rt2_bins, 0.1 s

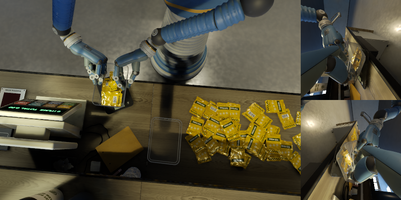R 656 -534 104, 77 4 -64, 3 100 9, 0, tips 27 64 197, 31 88 200, 11 71 102, -19 69 91. L 658 -377 103, 77 -8 -64, 3 100 -8, 0, tips 27 -60 198, 37 -84 200, 7 -85 199, -22 -81 194. Camera 975 -214 1124, -23 -2 -97, -8 100 0

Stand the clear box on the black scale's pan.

0 128 128 128 128 128 128 255 128 128 128 128 128 128 128 128 128 128 128 128 128 128 128 128 128 128 255 128 128 128 128 128 128 128 128 128 128 128 128
